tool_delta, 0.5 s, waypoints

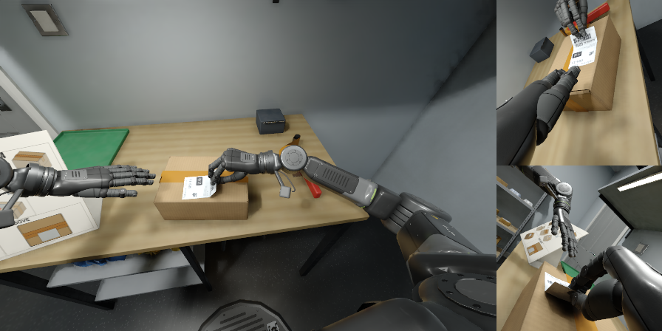R -88 414 337, -70 72 -1, -72 -70 0, 0, tips 14 41 123, 23 48 125, 7 51 124, -10 43 56, -22 42 51. L -333 421 263, 9 99 6, -81 11 -58, 29, tips 56 -104 74, 27 -143 97, 5 -153 102, -17 -144 98, -40 -123 85. Base. Head -17 43. Camera 550, 1 72 69, 100 -2 0

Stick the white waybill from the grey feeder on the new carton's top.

R500500500t508534481i494481490m497483489r500500500l500500500 L543425532500500500499t500500500m500500500 B500500500 E500500
